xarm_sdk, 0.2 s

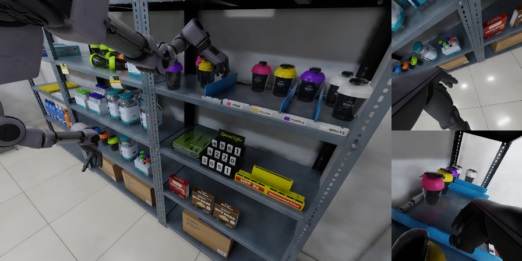R 714 -294 1339, 34 -7 -94, -20 -98 0, 14, tips 15 32 124, 22 61 125, 5 61 125, -11 40 66, -27 37 59. L 330 263 858, -50 0 -87, -85 -18 49, 96, tips 15 12 123, 26 -105 124, 5 -106 125, -16 -106 122, -40 -102 103. Base. Camera -137 -516 1529, 80 32 -50, 39 -92 3
right.set_servo_cartesian([714.5, -294.4, 1338.5, 179.7, -20.2, -11.4])
right.set_gripper_position(124)
right.move_thumb(14.7, 32.3, 124.0)
right.move_index(21.7, 61.1, 125.2)
right.move_middle(5.0, 61.4, 125.0)
right.move_ring(-11.3, 40.3, 65.6)
right.move_little(-27.0, 37.5, 59.4)
left.set_servo_cartesian([329.8, 262.6, 857.7, 150.6, 5.2, -81.1])
left.set_gripper_position(850)
left.move_thumb(15.0, 12.0, 123.1)
left.move_index(25.9, -105.4, 124.4)
left.move_middle(5.0, -106.2, 125.3)
left.move_ring(-16.1, -106.4, 121.7)
left.move_little(-39.7, -102.0, 103.2)
base.move(0.0, 0.0, 0.0)

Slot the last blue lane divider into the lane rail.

right.set_servo_cartesian([714.6, -294.4, 1338.8, 179.7, -20.2, -11.4])
right.move_thumb(14.8, 31.5, 124.1)
right.move_index(21.5, 61.0, 125.1)
right.move_middle(5.0, 61.2, 124.6)
right.move_ring(-11.5, 40.3, 65.7)
right.move_little(-27.0, 37.5, 59.5)
left.set_servo_cartesian([329.9, 262.6, 857.7, 150.6, 5.2, -81.1])
base.move(0.0, 0.1, 0.0)
